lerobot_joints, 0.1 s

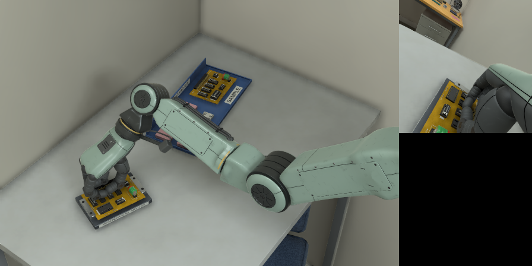R joints 0 39 63 38 -86 -67, 735 136 26, 3 6 -100, 34 94 7, 0, tips 22 48 126, 25 63 130, 8 52 82, -13 49 73. Torso joints 721. Base. Camera -57 782 1193, 45 -56 -69, -78 -63 1
{"j1.pos": 0.0, "j2.pos": 38.8, "j3.pos": 62.8, "j4.pos": 37.9, "j5.pos": -85.8, "j6.pos": -67.3, "grip.pos": 0, "thumb_x.pos": 22.4, "thumb_y.pos": 47.8, "thumb_z.pos": 126.0, "index_x.pos": 25.1, "index_y.pos": 62.9, "index_z.pos": 130.3, "middle_x.pos": 8.3, "middle_y.pos": 51.7, "middle_z.pos": 82.3, "ring_x.pos": -13.2, "ring_y.pos": 49.3, "ring_z.pos": 72.6, "t1.pos": 721.1, "forward.pos": 0.0, "left.pos": 0.0, "turn_left.pos": 0.0}

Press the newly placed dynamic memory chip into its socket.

{"j1.pos": 0.6, "j2.pos": 38.0, "j3.pos": 66.9, "j4.pos": 38.5, "j5.pos": -87.8, "j6.pos": -65.6, "grip.pos": 3, "thumb_x.pos": 22.4, "thumb_y.pos": 37.8, "thumb_z.pos": 128.0, "index_x.pos": 24.2, "index_y.pos": 74.9, "index_z.pos": 130.3, "middle_x.pos": 8.3, "middle_y.pos": 51.5, "middle_z.pos": 85.3, "ring_x.pos": -13.2, "ring_y.pos": 48.3, "ring_z.pos": 79.6, "t1.pos": 720.9, "forward.pos": 0.1, "left.pos": 0.0, "turn_left.pos": 0.0}
